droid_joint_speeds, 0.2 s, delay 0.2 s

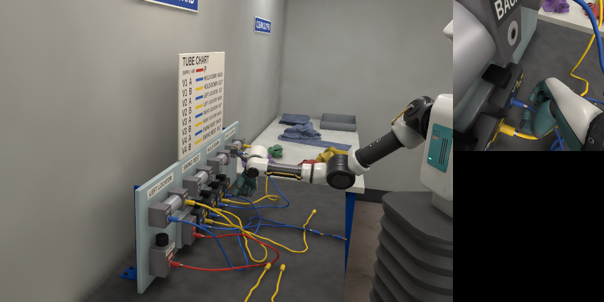R joints 31 32 57 6 -73 108, 527 -584 897, 50 15 -86, -32 -89 -34, 11, tips 18 28 107, 18 65 108, 6 44 74, -10 40 64, -22 39 59. Torso joints 425. Base. Camera 678 932 1510, -7 -96 -26, -100 6 3

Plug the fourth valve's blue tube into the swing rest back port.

[-0.23, 0.22, 0.62, 0.33, -0.39, -0.20, 0.90, 0.000, 0.000, 0.000, 0.000, 0.000, 0.000, 0.000, 0.000, 0.000, 0.000, 0.000, 0.000, 0.000, 0.000, 0.000, 0.000, 0.000, 0.000, 0.00]
